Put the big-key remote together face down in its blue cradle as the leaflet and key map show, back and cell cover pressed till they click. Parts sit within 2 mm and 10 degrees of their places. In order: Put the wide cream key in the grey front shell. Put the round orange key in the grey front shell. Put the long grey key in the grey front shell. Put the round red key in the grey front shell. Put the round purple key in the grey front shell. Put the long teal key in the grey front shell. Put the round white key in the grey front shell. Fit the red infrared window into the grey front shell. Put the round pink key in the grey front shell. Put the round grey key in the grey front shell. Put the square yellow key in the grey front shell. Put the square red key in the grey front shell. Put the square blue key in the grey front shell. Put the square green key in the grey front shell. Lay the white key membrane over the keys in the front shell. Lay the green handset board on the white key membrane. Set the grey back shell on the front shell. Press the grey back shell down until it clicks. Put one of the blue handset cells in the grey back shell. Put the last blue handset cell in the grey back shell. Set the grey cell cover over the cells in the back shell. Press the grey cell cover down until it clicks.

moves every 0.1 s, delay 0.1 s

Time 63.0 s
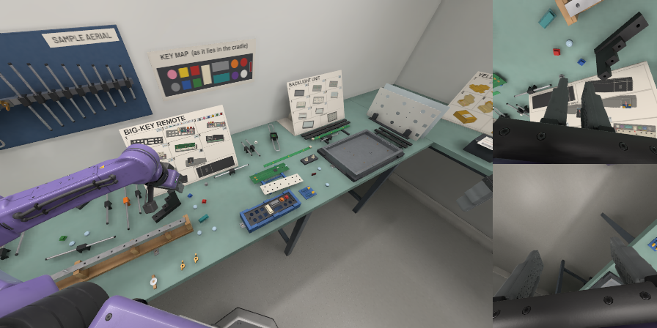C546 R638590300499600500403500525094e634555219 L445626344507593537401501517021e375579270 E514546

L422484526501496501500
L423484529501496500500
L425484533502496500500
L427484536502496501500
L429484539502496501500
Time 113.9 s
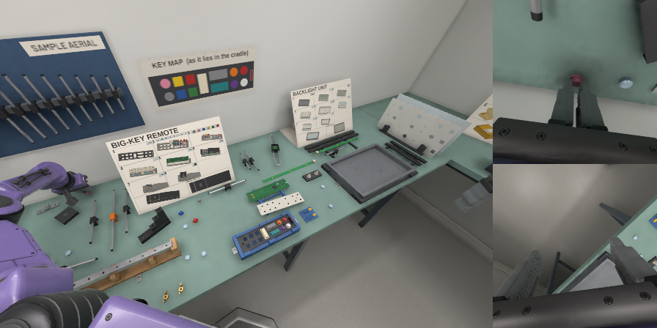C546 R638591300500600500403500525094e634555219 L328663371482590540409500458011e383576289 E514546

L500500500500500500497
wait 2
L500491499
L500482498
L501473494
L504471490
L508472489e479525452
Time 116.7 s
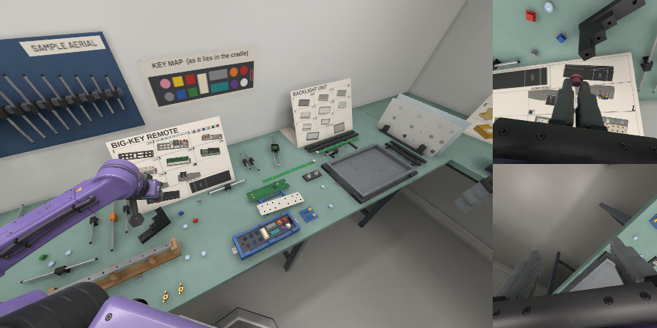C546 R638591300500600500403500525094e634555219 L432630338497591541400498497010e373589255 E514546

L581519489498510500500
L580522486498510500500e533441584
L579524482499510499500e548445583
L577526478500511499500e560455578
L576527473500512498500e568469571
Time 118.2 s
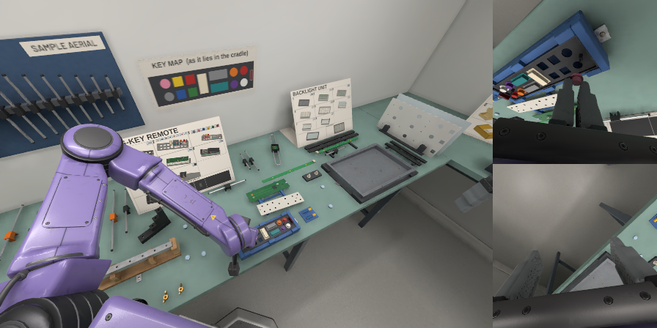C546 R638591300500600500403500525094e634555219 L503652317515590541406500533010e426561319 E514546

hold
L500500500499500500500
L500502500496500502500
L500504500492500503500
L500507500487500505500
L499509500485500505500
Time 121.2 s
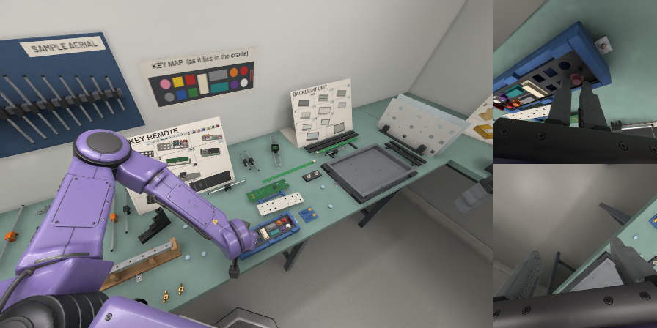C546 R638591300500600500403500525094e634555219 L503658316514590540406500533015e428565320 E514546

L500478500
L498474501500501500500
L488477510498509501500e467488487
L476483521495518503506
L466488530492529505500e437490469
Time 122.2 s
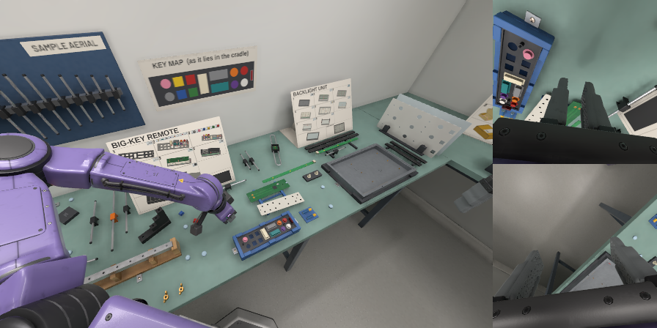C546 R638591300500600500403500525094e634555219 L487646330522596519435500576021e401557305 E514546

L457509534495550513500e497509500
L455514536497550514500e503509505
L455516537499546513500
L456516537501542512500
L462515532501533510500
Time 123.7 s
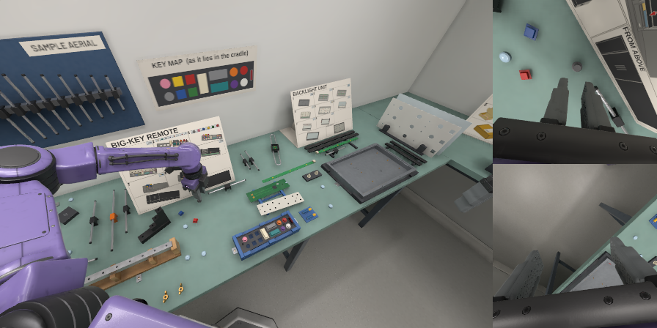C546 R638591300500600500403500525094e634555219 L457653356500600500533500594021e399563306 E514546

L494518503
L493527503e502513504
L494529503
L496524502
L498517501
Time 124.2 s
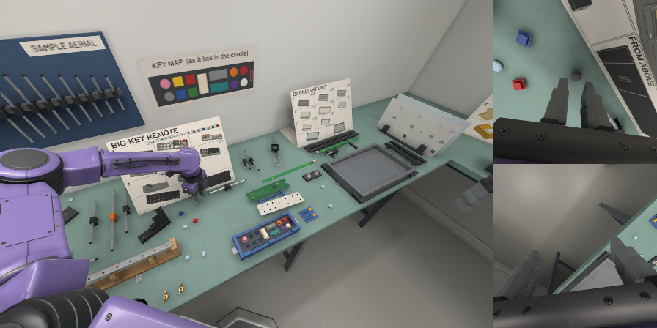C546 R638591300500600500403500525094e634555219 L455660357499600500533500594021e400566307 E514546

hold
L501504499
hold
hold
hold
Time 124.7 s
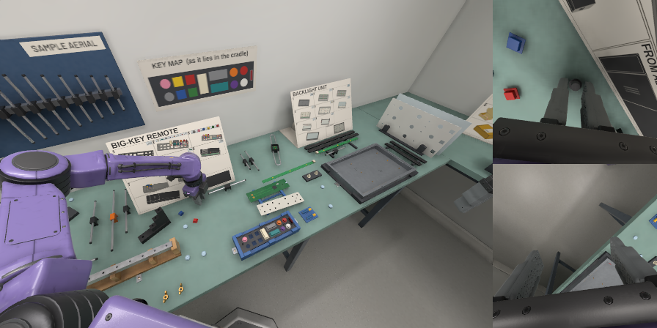C546 R638591300500600500403500525094e634555219 L455665357500600500533500594021e401568308 E514546

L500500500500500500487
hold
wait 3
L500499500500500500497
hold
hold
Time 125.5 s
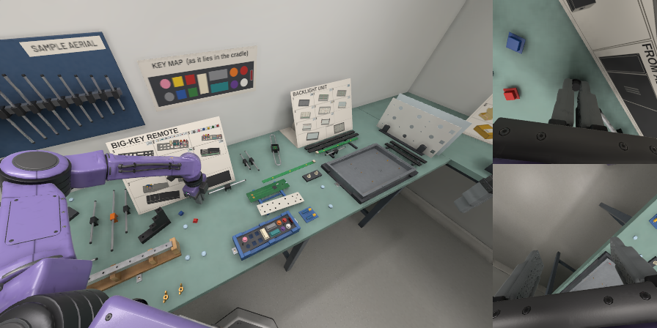C546 R638591300500600500403500525094e634555219 L455665357500600500533500594010e401568308 E514546

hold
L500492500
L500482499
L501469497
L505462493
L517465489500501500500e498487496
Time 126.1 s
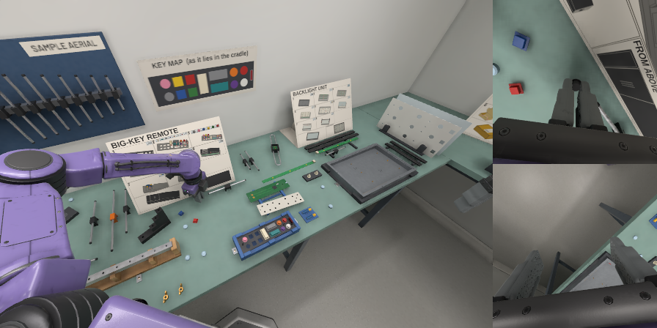C546 R638591300500600500403500525094e634555219 L455662357500600500533500594010e400566307 E514546

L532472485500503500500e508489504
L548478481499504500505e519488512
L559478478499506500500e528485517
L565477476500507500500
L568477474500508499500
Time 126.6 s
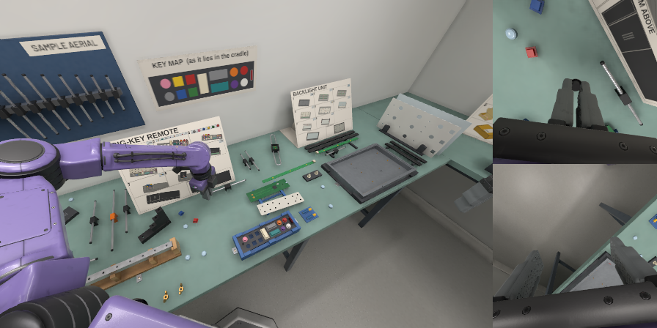C546 R638591300500600500403500525094e634555219 L466649351500600500536500593011e404560309 E514546

L568481473500508499500e545484519
L569486473500508499500e549488518
L569491474500509500500e553492517
L570493474499509499500e557494515
L570494473499510499500e560497512
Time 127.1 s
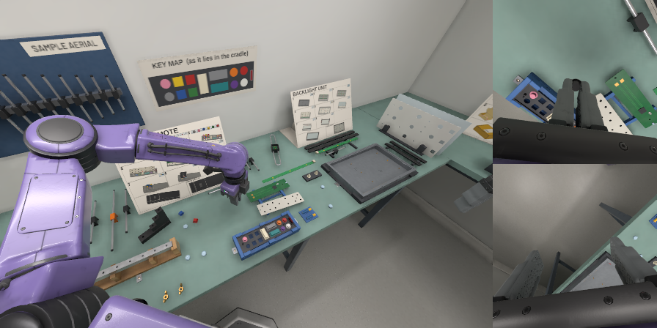C546 R638591301500600500403500525094e634555219 L494641341500600500546500589010e423554316 E514546

L570494473500509499500e560498508
L570494473500509499500e561500504
L569494474500508499500e561502500
L565494476500507499500e558503496
L558495478500505499500e552505494
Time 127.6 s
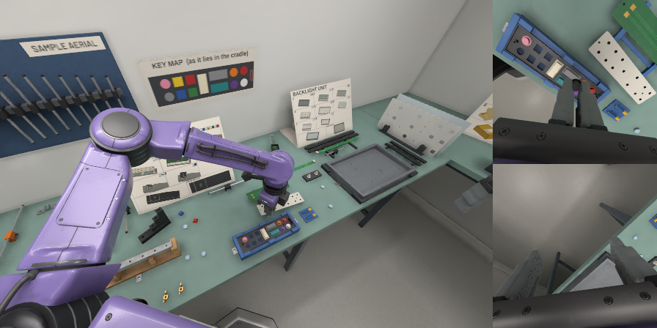C546 R638591300500600500403500525094e634555219 L526638328500600499559501581010e449553319 E514546

L547495482500504499500e541504493
L534496487e531504494
L520498493
hold
hold
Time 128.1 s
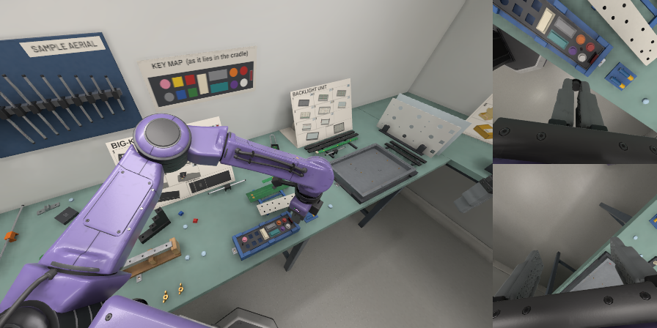C546 R638591301500600500403500525094e634555219 L544636321500600499563501578010e465554317 E514546

hold
hold
hold
B498500504
B493500516
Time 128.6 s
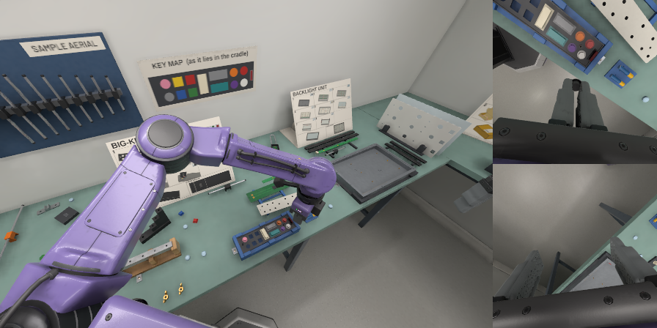C546 R638591300500600500403500525094e634555219 L546636320500600499563500578010e466555316 E514546

B485500535
R498499500 L498499499 B477499553
R496498499 L496498499 B471498567
B468498574
R497498500 B468498574
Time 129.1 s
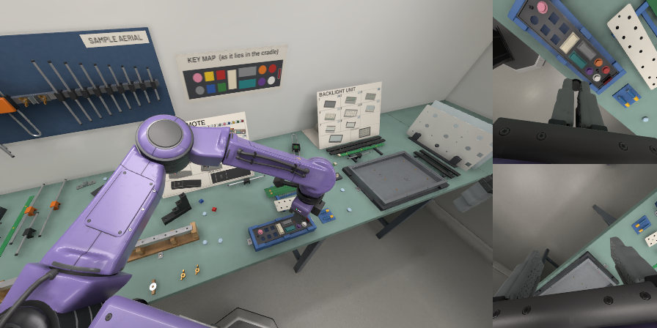C546 R638591301499600500403499525094e634555217 L546636320500600499563500578010e469555319 E514546

B470498569
B475498559
R502501500 B482499543
L501501501 B490499523
R502501500 L502501501
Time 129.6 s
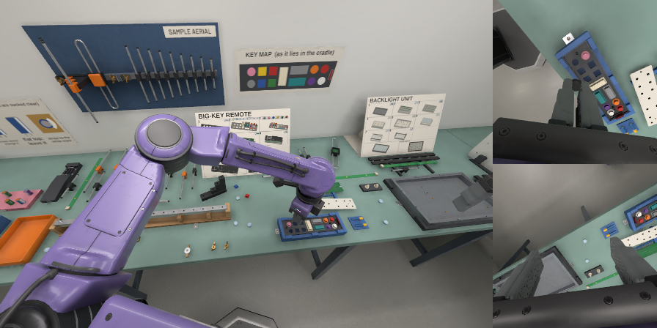C545 R637591301500600500403500525094e634555220 L546636321501600500563500578010e466555317 E514546

R503502499
hold
hold
hold
hold
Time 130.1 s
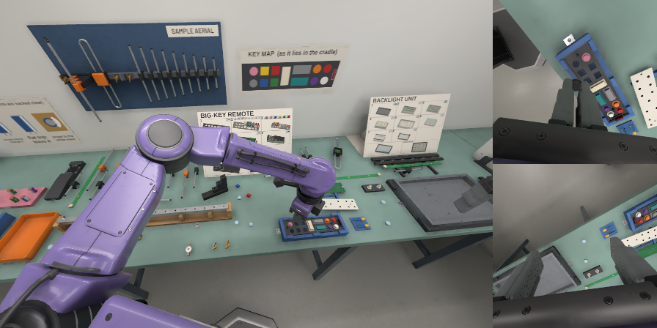C546 R638592300499600500403500525094e633556219 L546636320500600499563500578010e466555316 E514546

hold
hold
L501502500 B500500500
L500509500
L500518500
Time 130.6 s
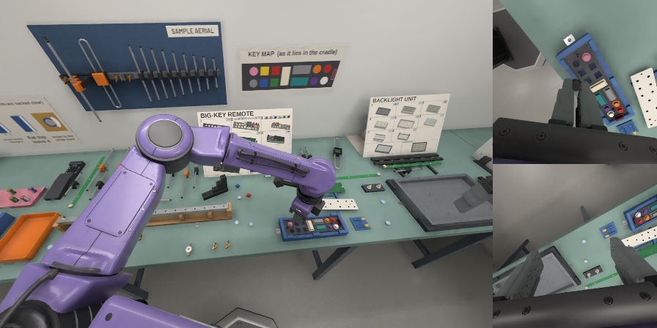C546 R638591300499600500403500525094e634556219 L546637320500600499563500578010e466555316 E514546

L501531501
L503539501
L503539501e509523502
L502532500501501500500e508519501
L501519500e504513501
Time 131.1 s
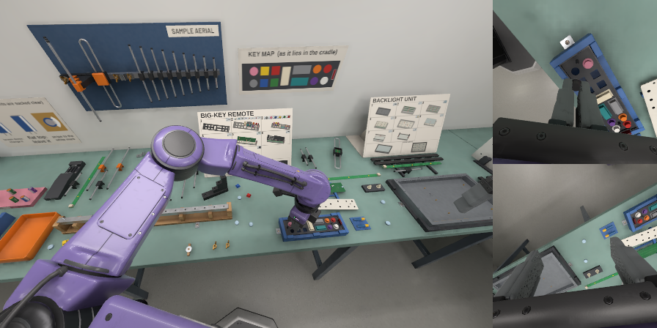C546 R638591300500600500403500525094e634555219 L547650321500600499563501577010e469561317 E514546

L500509500
hold
hold
hold
L499505500
L498509500
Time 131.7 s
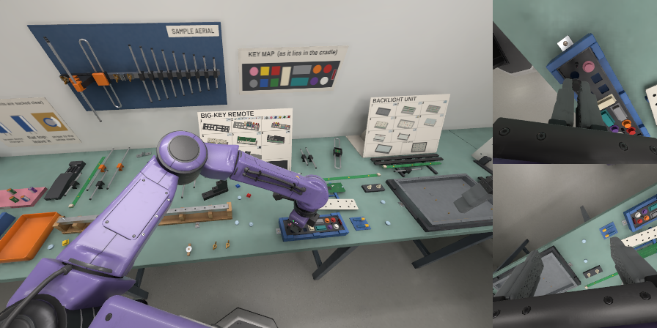C546 R638591300500600500403500525094e634556219 L547653321500600500564500577010e470564317 E514546

L498513500
L499512500
L500510500
L500507500
L500506500
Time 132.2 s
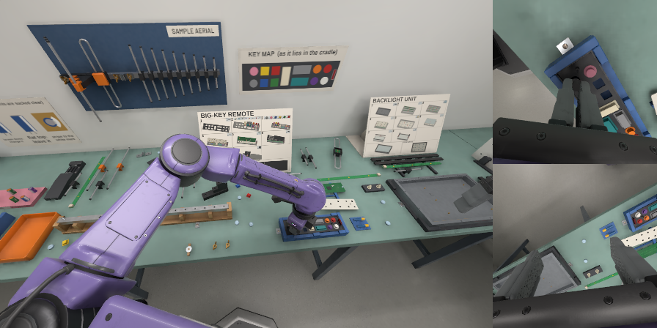C546 R638591300500600500403500525094e634556219 L546658321500600500564500577010e471566317 E514546

L499504500
L499503500
hold
hold
hold
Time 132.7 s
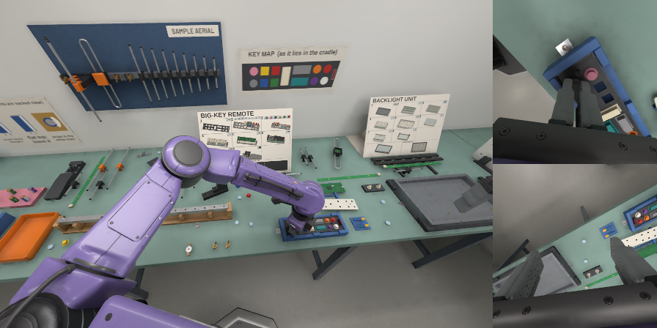C546 R638591300500600500403500525094e634556219 L546659321500600500564500577010e471567317 E514546

L500500500499499500510
L500500500499499500505
hold
hold
hold
hold
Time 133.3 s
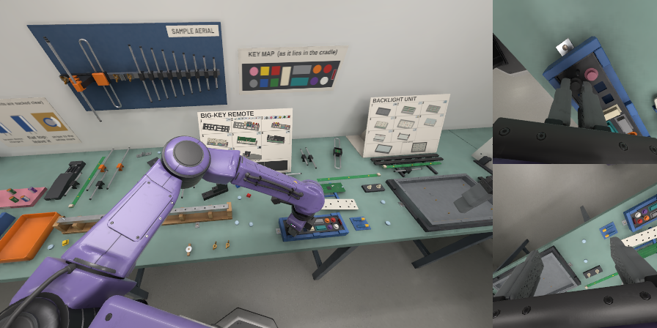C546 R638591300500600500403500525094e634556219 L546660321500600499563501577015e471567317 E514546

L500494500
L500487500
L500478500
L497474499e492486501
L482476498500501500500e479483504
L464481498500502500507e464481507
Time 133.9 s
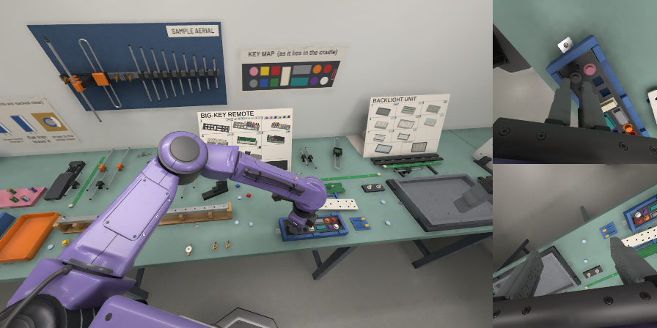C546 R638591300500600500403500525094e634555219 L546655321500600499563501577015e470564317 E514546

L444484498e448478508
L431485497500503500500e437478506
L424485495500503501500e428480502
L422485495500504501500
L422489495500504501500
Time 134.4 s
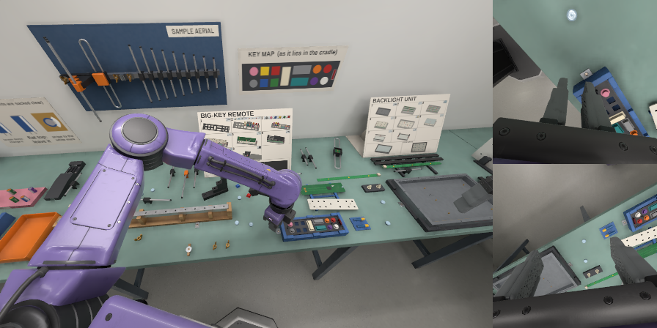C546 R638591300499600500403500525094e634556219 L525646320501600500566500575022e449555320 E514546

L422492495499504501500e423493484
L421496495499504501500e421501478
L420498494499504501500e420507471
L420498495500505501500e419512462
L420499495500505501500e420519452
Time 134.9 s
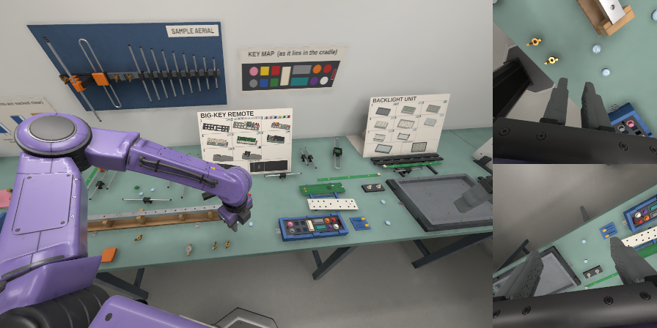C546 R638591300499600500403499525094e634556219 L493643318500600500570500572022e416553313 E514546

L420498495500505501500e422529441
L421499494499505501500e427540431
L421499494499505501500
L422499494499506501500
L421499494500506501500
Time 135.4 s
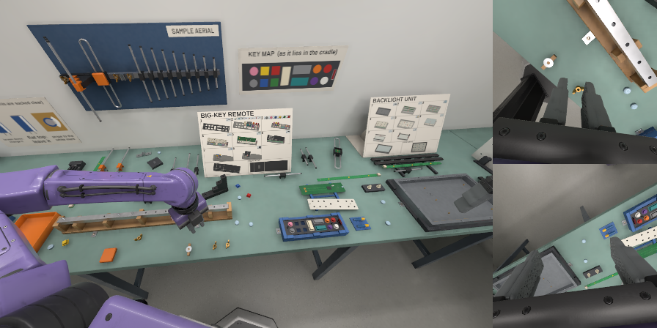C546 R638591300499600500403499525094e634556219 L460642317501600500575500566022e383566288 E514546

L422499494500506501500e482574405
L421500494500505502500e497560413
L420500495499505502500e506543425
L419499495499505502500e512533438
L419499495499505502500e514526448
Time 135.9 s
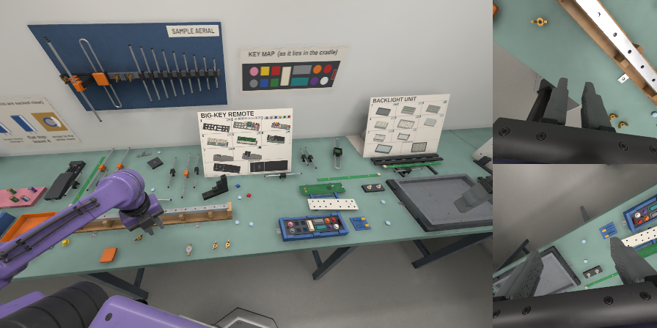C546 R638591300499600500403500525094e634556219 L431641315501600500579499561022e375594250 E514546

L418499494500505502500e515521459
L419499494500505502500e514518469
L419499494499505501500e511514479
L420499494499505501500
L420499495499504501500e503502493
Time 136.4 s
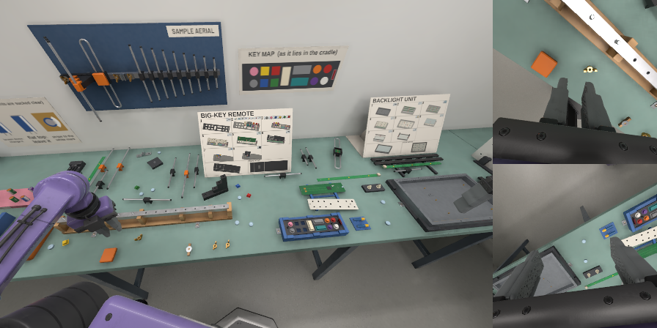C546 R638591300500600500403500525094e634556219 L395640314500600500584499554022e380604233 E514546

L419500495500504501500e501501499
L420506495500503501500e501505505
L423515495500503501500e503513511
L433525495500503501500e505518514
L443532496e507520515
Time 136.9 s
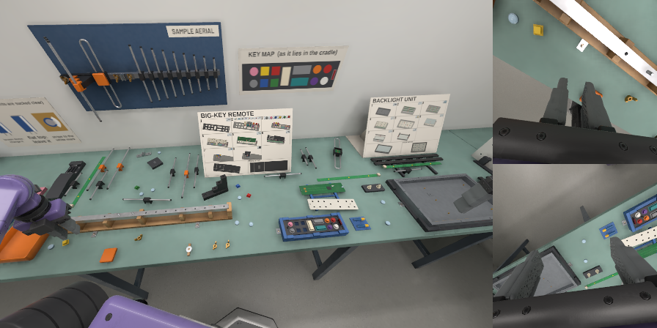C546 R638591300500600500403500525094e634556219 L362642312501600500587499550022e381607233 E514546

L457531496e507517514
L469526497e506513511
L482516498
hold
hold
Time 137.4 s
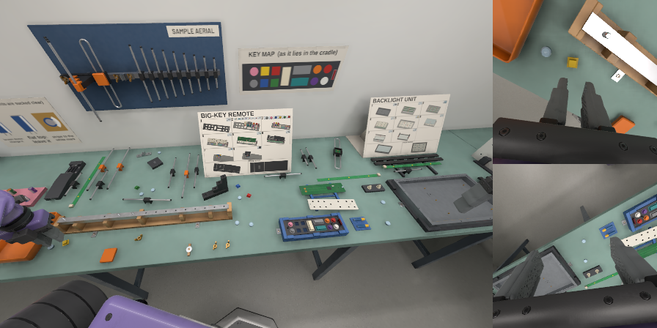C546 R638591300500600500403500525094e634556219 L345653311501600500588499548022e384613238 E514546

hold
hold
L496509505503498495500
L493519509505496490500
L491527511506495489500
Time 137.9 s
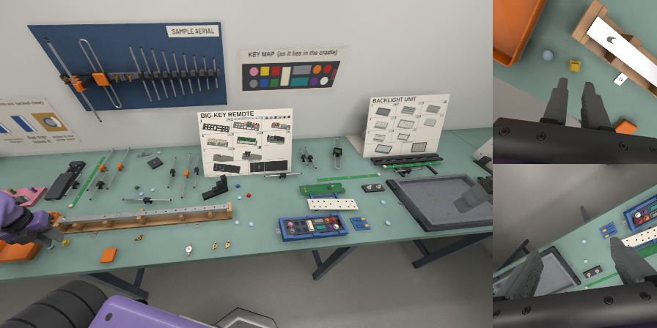C546 R638592300500600500403500525094e634556219 L343655311502600501587497549022e384613239 E514546

L493529509505496491500e499501509
L495524505
L498517502502499498500
hold
hold
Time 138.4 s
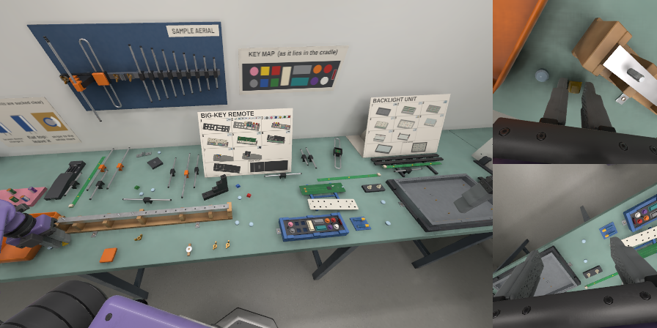C546 R638591300500600500403500525094e634556219 L341664314513599507584486552022e384614243 E514546

hold
hold
L500500499500500500486
hold
hold
hold
